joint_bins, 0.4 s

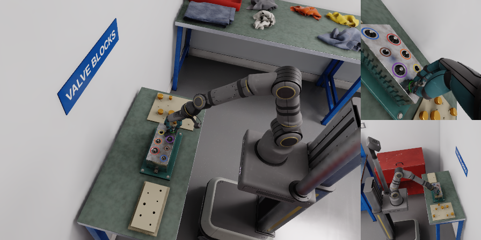R joints -13 15 -15 119 46 13 -51, 508 27 105, 0 0 -100, 99 16 0, 10, tips 12 29 104, 20 50 105, 5 52 105. Torso joints 581. Base. Camera 391 687 1018, 8 -62 -78, -97 -24 9

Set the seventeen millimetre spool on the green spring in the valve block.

128 128 128 128 128 128 128 49 128 122 129 128 133 129 128 132 129 128 128 128 128
